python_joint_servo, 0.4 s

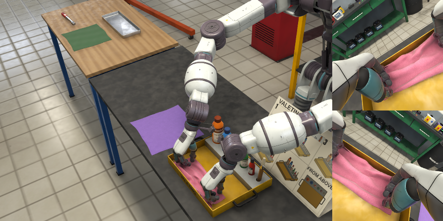R joints 87 13 -99 58 63 -58 60, 862 14 27, -20 3 -98, 98 -7 -20, 4, tips 22 46 154, 30 69 154, 5 71 154. L joints 84 31 -92 59 71 -52 30, 880 228 27, -21 1 -98, -97 8 21, 3, tips 21 -46 153, 30 -70 154, 5 -70 154. Torso joints 556. Base. Camera 1509 1013 1288, -38 -68 -63, -83 55 -9
right.servo_j([1.520, 0.230, -1.732, 1.012, 1.102, -1.013, 1.050])
right.gripper.move(0.004)
right.move_thumb(0.022, 0.046, 0.154)
right.move_index(0.030, 0.069, 0.154)
right.move_middle(0.005, 0.071, 0.154)
left.servo_j([1.471, 0.544, -1.612, 1.025, 1.248, -0.903, 0.523])
left.gripper.move(0.003)
left.move_thumb(0.021, -0.046, 0.153)
left.move_index(0.030, -0.070, 0.154)
left.move_middle(0.005, -0.070, 0.154)
torso.move(0.556)
base.move(0.000, 0.000, 0.000)

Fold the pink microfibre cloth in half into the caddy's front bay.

right.servo_j([1.523, 0.257, -1.736, 1.082, 1.077, -1.031, 1.096])
right.gripper.move(0.005)
right.move_thumb(0.021, 0.046, 0.153)
right.move_index(0.030, 0.072, 0.155)
right.move_middle(0.006, 0.071, 0.155)
left.servo_j([1.470, 0.584, -1.616, 1.104, 1.216, -0.910, 0.572])
left.gripper.move(0.004)
left.move_index(0.030, -0.071, 0.155)
